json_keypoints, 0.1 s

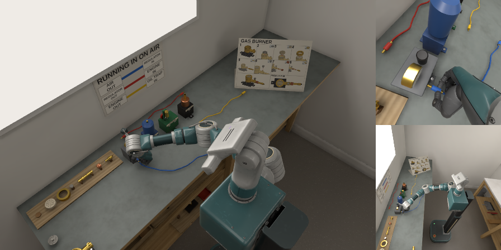R 628 4 24, 23 40 -89, -8 -90 -43, 0, tips 18 35 106, 19 56 108, 7 45 62, -10 43 56, -22 42 51. Base. Camera -106 364 1227, 46 -45 -77, -72 -69 -3
{"arm": {"points": [600.5, -43.7, 130.8, 629.1, 13.6, 28.8, 627.4, -4.6, 20.1], "thumb": [17.8, 35.3, 106.0], "index": [18.6, 55.8, 108.0], "middle": [6.6, 45.3, 62.3], "ring": [-10.1, 43.1, 55.8], "little": [-22.4, 42.2, 51.1]}, "base": [0.0, 0.0, 0.000]}

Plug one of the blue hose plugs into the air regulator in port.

{"arm": {"points": [598.5, -44.5, 131.9, 626.3, 13.1, 29.9, 624.9, -4.9, 21.3], "thumb": [20.8, 47.3, 99.0], "index": [21.6, 43.8, 100.0], "middle": [6.6, 45.3, 62.1], "ring": [-10.1, 44.1, 53.8], "little": [-22.4, 42.2, 50.1]}, "base": [-0.1, -0.1, 0.000]}
